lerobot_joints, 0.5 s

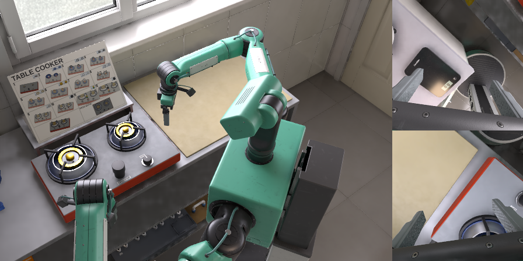R joints 94 67 -94 123 -90 89 42, 475 -320 192, 1 0 -100, -22 97 0, 110. L joints 100 70 -77 130 -72 105 -117, 406 310 322, 0 0 -100, 0 -100 0, 110. Torso joints 619. Base. Camera -18 764 1428, 22 -63 -75, -93 -36 3
{"right_j1.pos": 94.0, "right_j2.pos": 67.3, "right_j3.pos": -94.1, "right_j4.pos": 122.6, "right_j5.pos": -89.5, "right_j6.pos": 88.6, "right_j7.pos": 42.3, "right_grip.pos": 100, "left_j1.pos": 100.1, "left_j2.pos": 69.8, "left_j3.pos": -76.7, "left_j4.pos": 129.9, "left_j5.pos": -72.4, "left_j6.pos": 104.9, "left_j7.pos": -117.1, "left_grip.pos": 100, "t1.pos": 618.6, "forward.pos": 0.0, "left.pos": 0.0, "turn_left.pos": 0.0}

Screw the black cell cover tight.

{"right_j1.pos": 95.6, "right_j2.pos": 74.8, "right_j3.pos": -95.3, "right_j4.pos": 123.4, "right_j5.pos": -89.5, "right_j6.pos": 89.6, "right_j7.pos": 71.4, "right_grip.pos": 100, "left_j1.pos": 100.1, "left_j2.pos": 69.7, "left_j3.pos": -76.6, "left_j4.pos": 129.8, "left_j5.pos": -72.3, "left_j6.pos": 105.0, "left_j7.pos": -117.1, "left_grip.pos": 100, "t1.pos": 617.7, "forward.pos": 0.0, "left.pos": 0.0, "turn_left.pos": 0.0}
